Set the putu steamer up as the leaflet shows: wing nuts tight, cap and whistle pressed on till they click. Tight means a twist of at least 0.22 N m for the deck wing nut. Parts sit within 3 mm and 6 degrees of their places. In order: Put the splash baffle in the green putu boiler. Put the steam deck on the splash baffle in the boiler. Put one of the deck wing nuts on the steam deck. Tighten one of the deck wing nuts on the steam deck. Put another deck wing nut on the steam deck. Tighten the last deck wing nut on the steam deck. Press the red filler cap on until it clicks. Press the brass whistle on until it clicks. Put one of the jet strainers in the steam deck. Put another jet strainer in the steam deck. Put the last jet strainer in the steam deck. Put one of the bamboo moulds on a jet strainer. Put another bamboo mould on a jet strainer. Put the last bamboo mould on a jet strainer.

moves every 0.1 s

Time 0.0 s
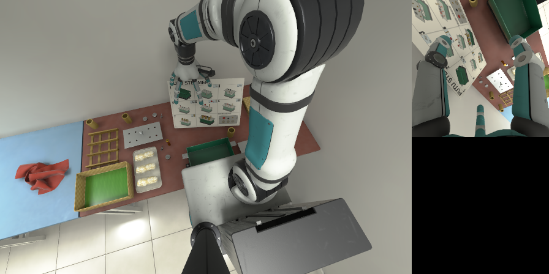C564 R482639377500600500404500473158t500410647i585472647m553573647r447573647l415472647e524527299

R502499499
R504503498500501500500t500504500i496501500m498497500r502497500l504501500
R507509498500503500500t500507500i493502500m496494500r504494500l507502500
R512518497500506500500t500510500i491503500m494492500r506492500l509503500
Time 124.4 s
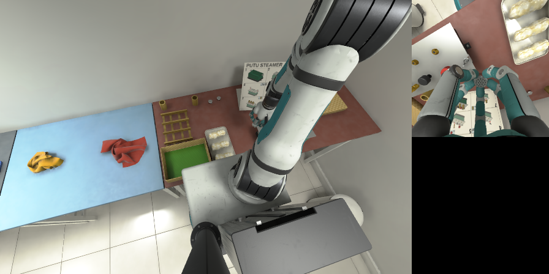C564 R570683361500600500456500590023t500481646i519494646m512516646r488516646l482494646e550533313

R541486496500504500500
R546490496500504499500
R550494495500504499500
R554497495500504499500
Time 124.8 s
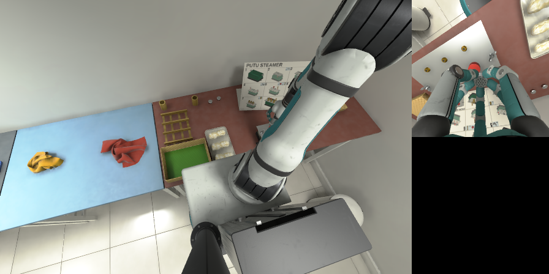C564 R590679359499600501462499592023t500481646i519494646m512516646r488516646l482494646e557533310

R557500494499504499500
R558503494499504499500
R558505494500504500500
R554508494500504500500
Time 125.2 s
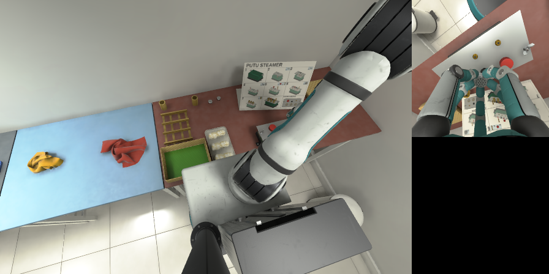C564 R615681356499600500467500595023t500481646i519494646m512516646r488516646l482494646e569538311

R549511495500504499500i483504491l516506490
R539516496
R530519497500502499500
R518521498
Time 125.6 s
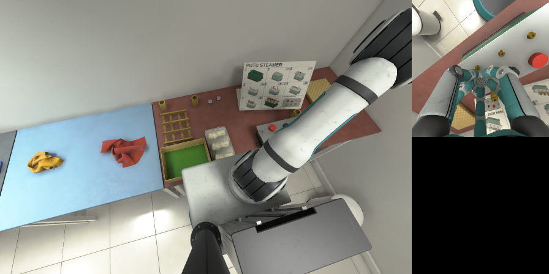C564 R631688355499600500471500596023t500481646i519494646m512516646r488516646l482495646e581546314

R508521499500501499500
R502517499
R500510499
R499504499
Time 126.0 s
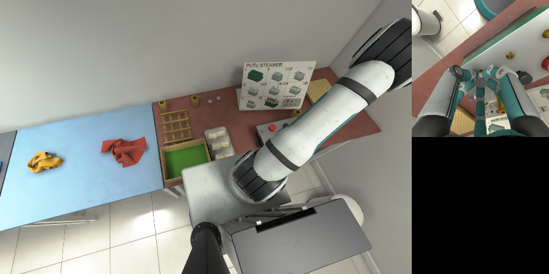C564 R633695355500600500472500596023t500481646i519494646m512516646r489516646l482495646e585551316

hold
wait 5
R498499499i483506491m488486490l516504491
hold
hold
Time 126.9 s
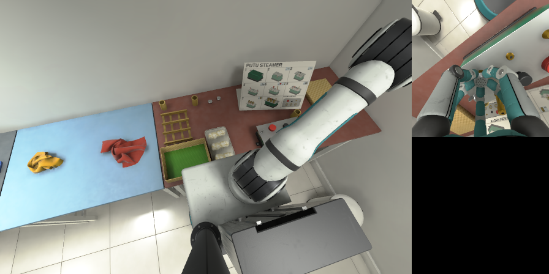C564 R632695355500600500472500596023t500481646i519494646m512517646r488516646l482494646e585551316

hold
R499504500
R499509501
R499509501
